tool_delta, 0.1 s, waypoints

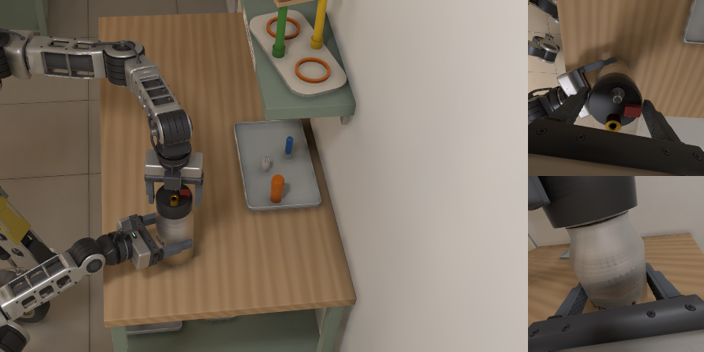R -95 1396 1082, 84 17 51, 52 0 -85, 81. L -99 1286 1079, 0 100 0, 100 0 -2, 85. Camera 1475, 5 74 67, 100 -7 0

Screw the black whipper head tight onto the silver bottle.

R500500500500500500490 L500500499500500500500
